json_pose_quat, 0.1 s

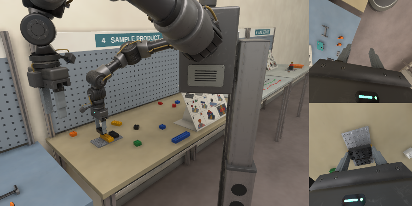R 590 -72 75, 0 0 -100, 82 -57 0, 63. L 440 421 380, 0 0 -100, -93 36 0, 54. Base. Camera 53 870 575, 22 -92 -32, -97 -23 -3
{"right": {"position": [0.590, -0.072, 0.075], "rotation": [0.000, 0.886, 0.464, -0.002], "gripper": 0.063}, "left": {"position": [0.440, 0.421, 0.380], "rotation": [0.001, -0.565, 0.825, -0.001], "gripper": 0.054}, "base": [0.000, 0.000, 0.000]}

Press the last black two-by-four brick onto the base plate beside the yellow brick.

{"right": {"position": [0.597, -0.050, 0.061], "rotation": [0.000, 0.879, 0.476, -0.002], "gripper": 0.053}, "left": {"position": [0.440, 0.420, 0.380]}}
